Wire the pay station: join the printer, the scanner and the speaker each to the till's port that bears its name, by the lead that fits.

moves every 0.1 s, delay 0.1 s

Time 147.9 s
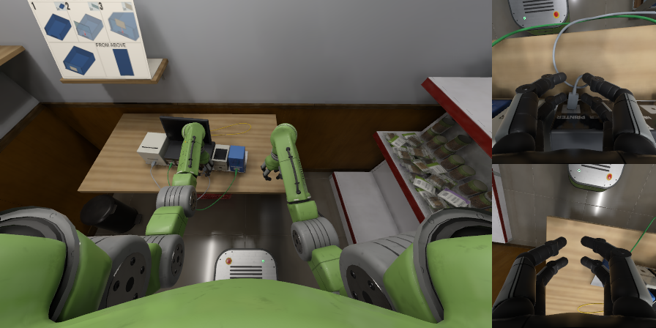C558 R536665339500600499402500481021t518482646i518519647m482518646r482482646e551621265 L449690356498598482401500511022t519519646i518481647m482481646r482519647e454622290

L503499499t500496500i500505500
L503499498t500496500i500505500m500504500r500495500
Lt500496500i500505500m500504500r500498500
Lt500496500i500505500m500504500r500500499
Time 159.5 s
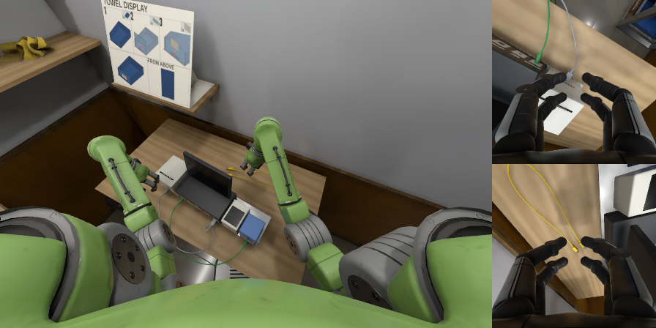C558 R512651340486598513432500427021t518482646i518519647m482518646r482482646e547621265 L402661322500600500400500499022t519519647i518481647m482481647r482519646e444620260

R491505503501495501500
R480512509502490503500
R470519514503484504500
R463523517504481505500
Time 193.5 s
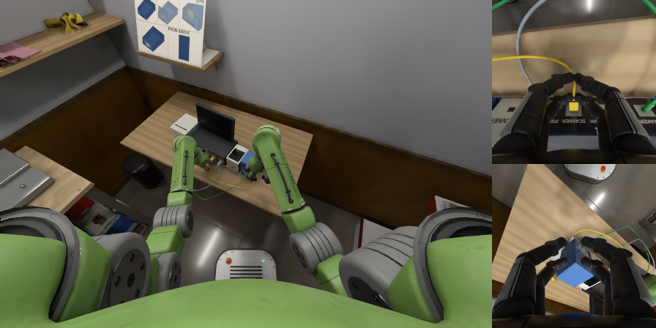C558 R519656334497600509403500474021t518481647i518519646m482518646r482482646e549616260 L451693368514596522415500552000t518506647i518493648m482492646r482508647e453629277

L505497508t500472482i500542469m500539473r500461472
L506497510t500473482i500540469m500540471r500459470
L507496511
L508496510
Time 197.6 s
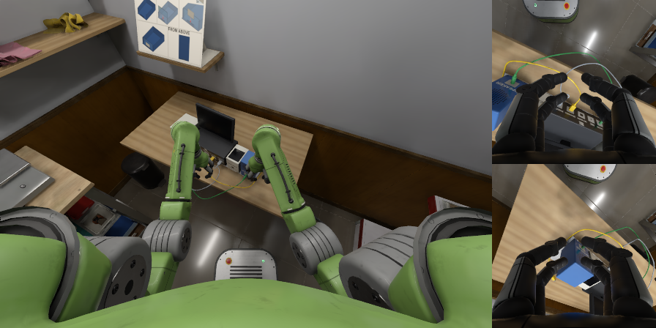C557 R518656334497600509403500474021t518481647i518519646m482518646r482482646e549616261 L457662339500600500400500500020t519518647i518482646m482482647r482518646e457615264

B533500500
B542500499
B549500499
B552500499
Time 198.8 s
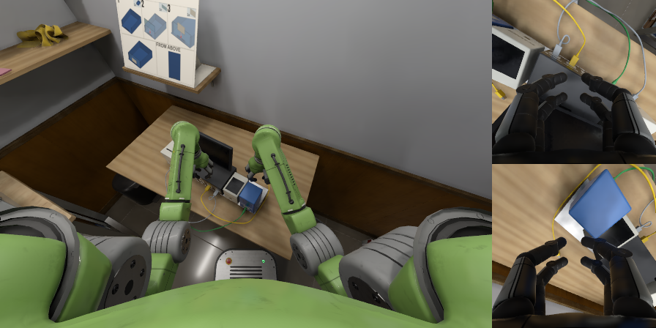C558 R518656332497600509403499474021t518481647i518519646m482518646r482482646e549615257 L457662337500600500400500500020t519518647i518482646m482482647r482518646e457615260

hold
hold
hold
hold
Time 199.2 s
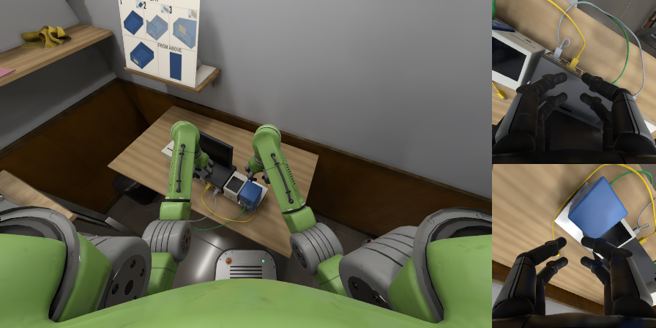C557 R518656334497600509403500474021t518481647i518519646m482518646r482482646e549616260 L457662339500600500400500500020t519518647i518482646m482482647r482518646e457615264

hold
hold
hold
R502503510501499500500
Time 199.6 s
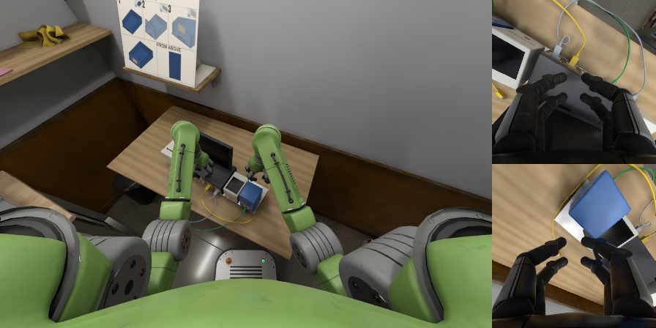C558 R518656334497600509403500474021t518481647i518519646m482518646r482482646e549616259 L457662338500600500400500500020t519518647i518482646m482482647r482518646e457615262

R505509525501497500500
R506515539502495500500
R507519546502495500500
R506521550503495501500
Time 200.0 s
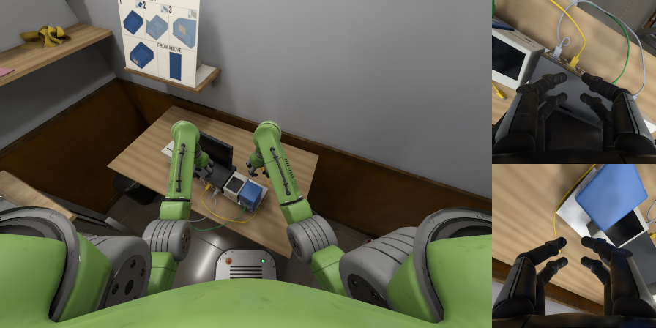C558 R520662348497599510405500469021t518481647i518519646m482518646r482482646e546618270 L457662339500600500400500500020t519518647i518482646m482482647r482518646e457615263

R506522551503495501500
R506524549504494501500
R506525547504495500500
R505527540503496500500
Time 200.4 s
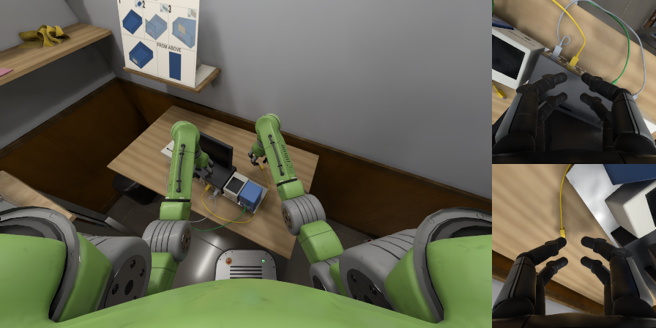C558 R522672368495599512408500462021t518481647i518519646m482518646r482482646e545618286 L457662338500600500400500500020t519518647i518482646m482482647r482518646e457615262

R504528531503497500500
R503527518
R501523507502499500500
R500513501
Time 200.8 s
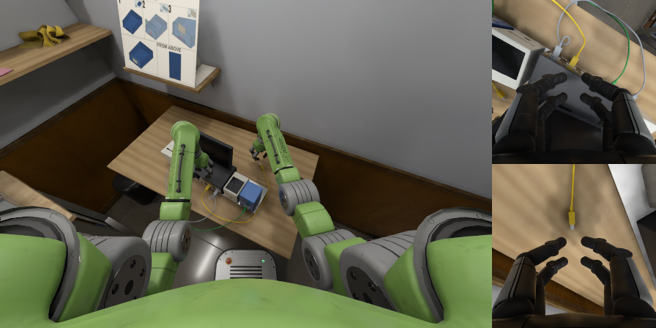C558 R523683377494599513409500459021t518481647i518519646m482518646r482482646e544618293 L457662338500600500400500500020t519518647i518482646m482482647r482518646e457615262

hold
hold
hold
R500500499
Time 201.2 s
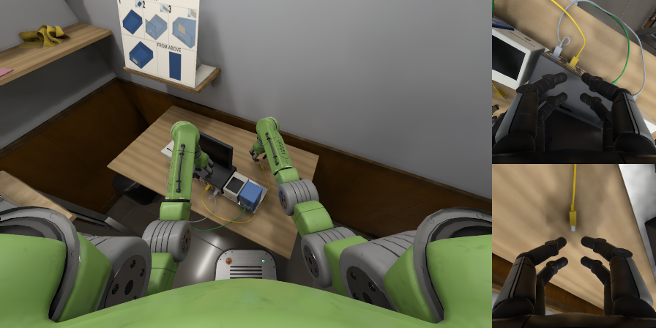C558 R523684377494599514409500459021t518481647i518519646m482518646r482482646e544619293 L457662338500600500400500500020t519518647i518482646m482482647r482518646e457615262

hold
hold
R500499500
hold
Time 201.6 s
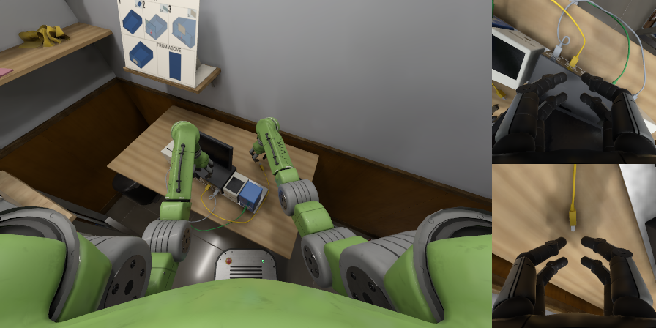C558 R523684377494599514409500459021t518481647i518519646m482518646r482482646e544619293 L457662338500600500400500500020t519518647i518482646m482482647r482518646e457615262

hold
hold
R501512499500500501500
R501523499
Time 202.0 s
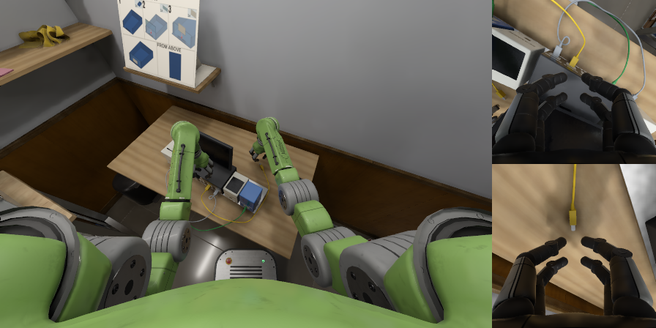C558 R523686378494599514409500459021t518481647i518519646m482518646r482482646e544619294 L457662338500600500400500500020t519518647i518482646m482482647r482518646e457615262

R501529499
R500526500501499500500
R501522499
R500515498
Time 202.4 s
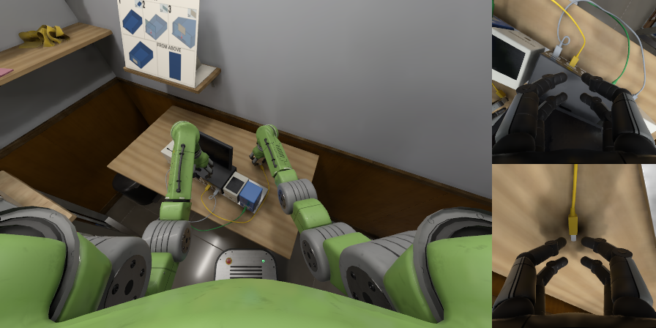C558 R523698378493599514409500458021t518481647i518519646m482518646r482482646e544621295 L457662338500600500400500500020t519518647i518482646m482482647r482518646e457615262

R501507498
R500502498
hold
Rt501500500
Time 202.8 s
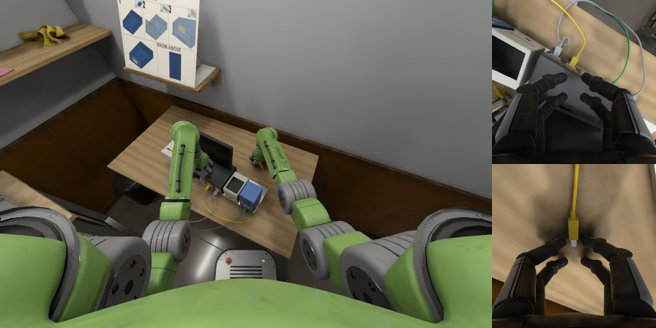C558 R523699378494599514409500458021t518482647i518519646m482518646r482482646e544621295 L457662338500600500400500500020t519518647i518482646m482482647r482518646e457615262

Rt501503500i500498500m500498500r500502500 Lt500503500i500497500m500497500r500503500
Rt500505500i500496500m500495500r500504500 Lt500509500i500492500m500492500r500508500
Rt500505500 Lt500514500i500486500m500486500r500513500
Rt500505500i500496500m500495500r500504500 Lt500511500
R500502497t500505500i500496500m500495500r500504500
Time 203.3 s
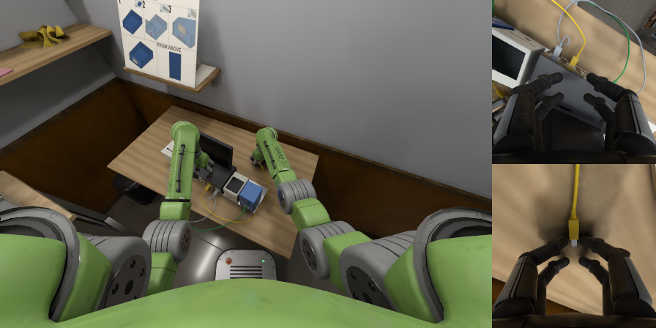C558 R523699378494599514409500458013t518486647i518515646m482514646r482485646e544621295 L457662338500600500400500500043t519530647i518471646m482471647r482529646e457615262

Rt500505500i500496500m500495500r500504500 Li500497500m500497500
Rt500505500i500496500m500495500r500504500
Rt500505500i500496500m500495500r500504500 Lr500501500
Rt500506500i500496500m500495500r500504500
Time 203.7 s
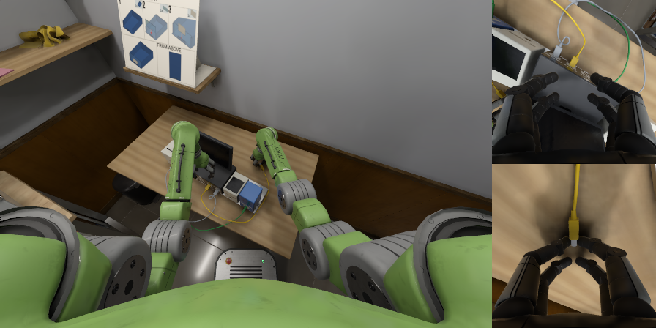C558 R523698378494599514409500458006t518490647i518512647m482508647r482490646e544621295 L457662338500600500400500500048t519532647i518468646m482468647r482531646e457615263

Rt500501499i500501500m500496500r500504500
Rt500500499m500497500r500504500
Rt500503499i500498499m500499499r500501500
R500499497t500514494i500482492m500484491r500515492
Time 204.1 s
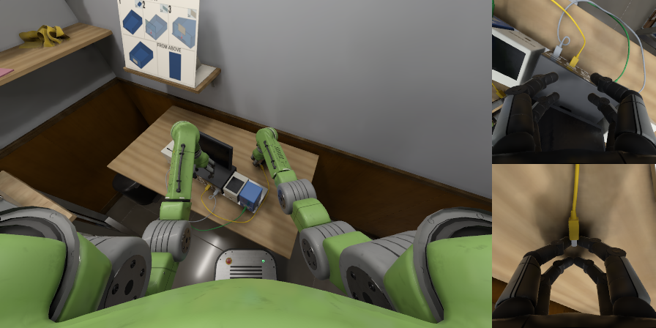C558 R523699378494599514409500458006t518490647i518512646m482506647r482492647e544621295 L457662338500600500400500500048t519532647i518468646m482468647r482532646e457615263

R501488496499502502500t500525487i500468482m500469480r500529481
R503475492499504504500t500530481i500459472m500461471r500538472
R510469477497511509500m500463472
R517472459495518515500
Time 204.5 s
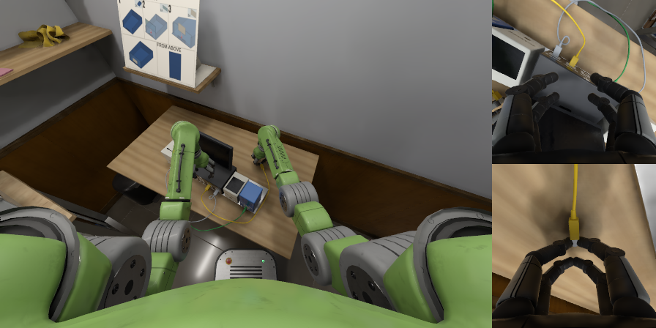C558 R526690371487598512406491468001t518493646i518510646m482503645r482494645e547622289 L457662338500600500400500500048t519532647i518468646m482468647r482532646e457615262

R524475449495522517500 L501499498
R528477447496521517500
R528481451497517515500
R525484458497514513500e511506457
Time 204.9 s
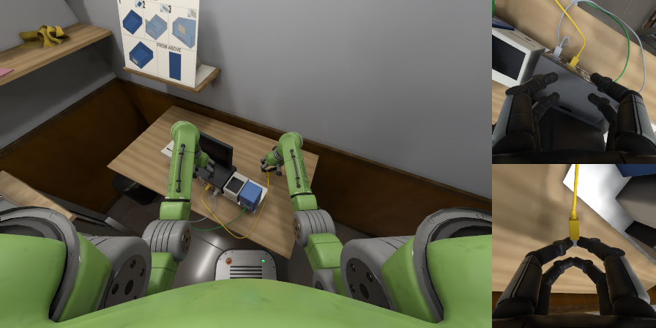C558 R534681354470594515405471492001t518493646i518510646m482503645r482494645e555626268 L456662339500600500400500500048t519532647i518468646m482468647r482532646e456615263

R519487467498511510500
R514490476499508507500
R508495486499504504500
R503498494
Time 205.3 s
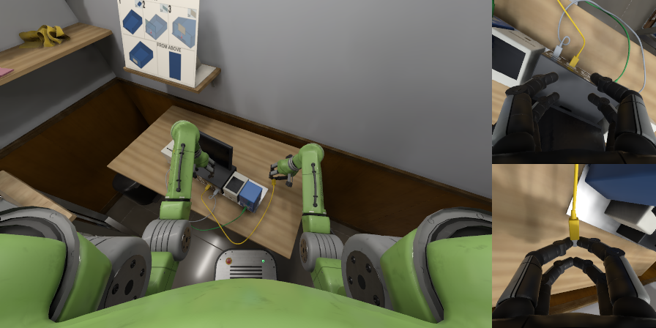C558 R541677344462591518408461504001t518493646i518510646m482503645r482494645e557627257 L457662339500600500400500500048t519532647i518468646m482468647r482532646e457615263

Rt501526485i500463476m500466476r500534477
Rt501520489i500470483m500474483r500526484
Rt500514494i500479490m500482491r500518491
Rt500513494m500483491r500517491
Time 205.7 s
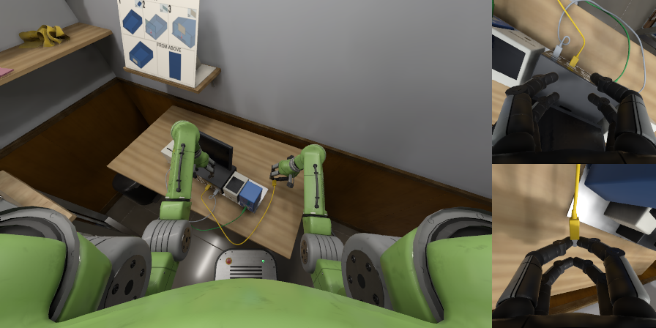C558 R541677344462591517408461504002t518492647i518510646m482504646r482494646e557627256 L457662339500600500400500500048t519532647i518468646m482468647r482532646e456615263

hold
Rt500515493 L499499499
hold
hold
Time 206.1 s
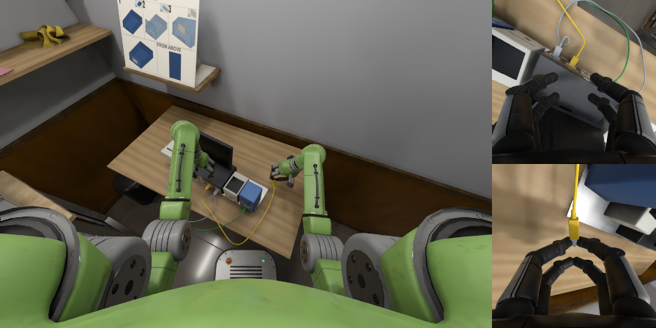C558 R541677344462591517408461504002t518492647i518510646m482504646r482493646e557627257 L456662339500600500400500500048t519532647i518468646m482468647r482532646e456615263

L500500499
hold
B497500500
B486500500
B471500500
B457500501
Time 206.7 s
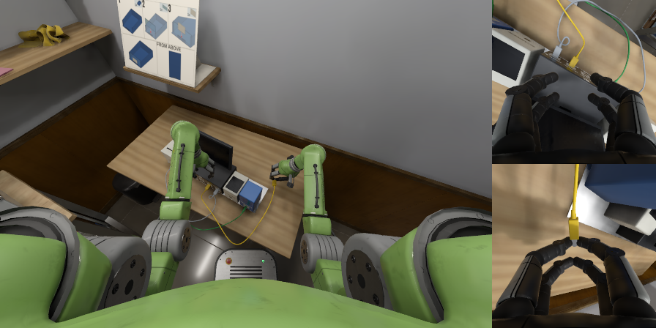C558 R541678342462591516408461505002t518492647i518510646m482504646r482493646e557627252 L456662337500600499400500500048t519532647i518468646m482468647r482532646e456614259

B446500501
B439500501
B437500500
B442500501
